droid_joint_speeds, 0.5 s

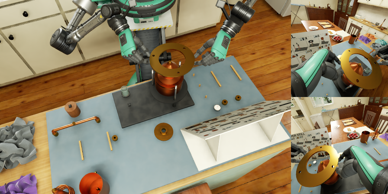R joints 56 41 -39 136 48 -86 98, 428 -23 281, 12 68 -73, 97 -23 -5, 9, tips 11 30 123, 15 65 125, 6 44 72, -10 40 64, -21 39 58. L joints 69 76 -53 117 105 -52 44, 461 160 279, -14 -69 -71, -99 14 5, 9, tips 11 -30 124, 15 -65 125, 6 -44 73, -10 -40 64, -21 -39 58. Torso joints 311. Base. Camera 999 -45 929, -52 -1 -85, 9 99 -7

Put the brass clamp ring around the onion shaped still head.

[-0.33, 0.16, -0.03, 0.01, -0.14, 0.32, -0.13, 0.91, 0.000, 0.000, 0.000, 0.000, 0.000, 0.000, 0.000, 0.000, 0.000, 0.000, 0.000, 0.000, 0.000, 0.000, 0.000, -0.19, 0.03, -0.13, 0.10, -0.23, 0.26, 0.08, 0.91, 0.000, 0.000, 0.000, 0.000, 0.000, 0.000, 0.000, 0.000, 0.000, 0.000, 0.000, 0.000, 0.000, 0.000, 0.000, 0.001, 0.000, 0.000, 0.000]
